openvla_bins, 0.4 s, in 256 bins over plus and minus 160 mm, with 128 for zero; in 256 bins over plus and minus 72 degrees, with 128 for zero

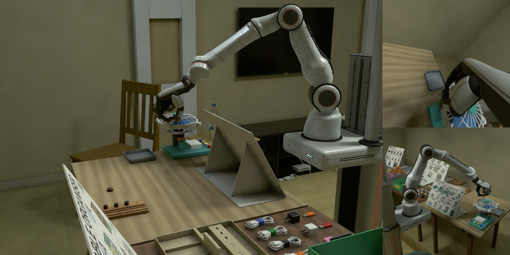R -106 -27 1812, -6 96 28, -92 -16 35, 1, tips 25 50 154, 26 80 157, 9 64 89, -14 61 80, -31 60 73. Base. Camera 631, -1 -97 -26

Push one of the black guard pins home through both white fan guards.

126 124 130 128 128 128 0 128 128 128 128 128 128 128 128 128 128 128 128 128 128 128 128 128 128
